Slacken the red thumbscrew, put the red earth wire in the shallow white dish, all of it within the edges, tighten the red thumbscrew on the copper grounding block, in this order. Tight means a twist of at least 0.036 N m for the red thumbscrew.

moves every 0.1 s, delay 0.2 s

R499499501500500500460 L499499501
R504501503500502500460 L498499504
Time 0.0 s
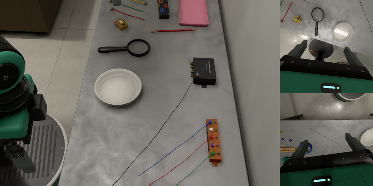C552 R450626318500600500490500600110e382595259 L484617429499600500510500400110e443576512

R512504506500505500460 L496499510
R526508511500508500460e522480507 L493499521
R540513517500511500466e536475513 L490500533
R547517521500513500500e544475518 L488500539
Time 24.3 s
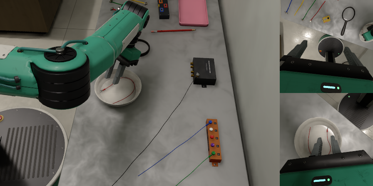C552 R479679404466587464427500569026e463605340 L470617478499600500510500400110e418581553

Re500497501
R499500499
hold
R500498499500501500489
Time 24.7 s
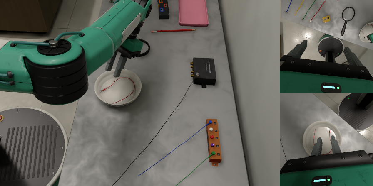C552 R480671403466587464427500569026e462599339 L470617478500600500510500400110e418581553

R506497494501502499500
R515495488502504498500
R526491481504508496500
R535489475505511494500
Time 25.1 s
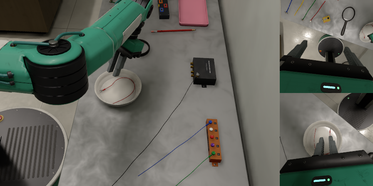C552 R482670402466587465428500569015e462599338 L470617478499600500510500400110e418581553

R540490471505512493500
R542493470505512493500
R542497470505511493500
R542501470505511492500
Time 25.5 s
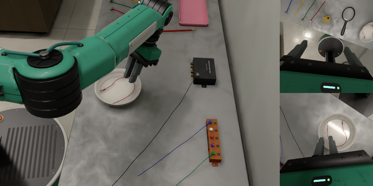C552 R496667392468592476439500579015e460598330 L470617477499600500510500400110e418581553

R543502470504512492500e498501495
R543502470504512492500
R543502470503512491500
R543504470503512491500
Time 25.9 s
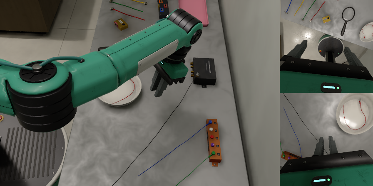C552 R515667379475596487454500589015e458598325 L470617477499600500510500400110e418581553

R543503470503511491500
R542503470502511491500
R533504477501509493500
R522506485501507495500
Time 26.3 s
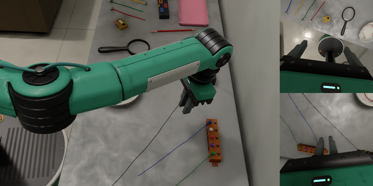C552 R534668365485599496471499596015e459601326 L470617477499600500510500400110e418581553

R516507489500505495500
R514506491500504495500
R512505492500504496500e503521514
R507503495e502522510
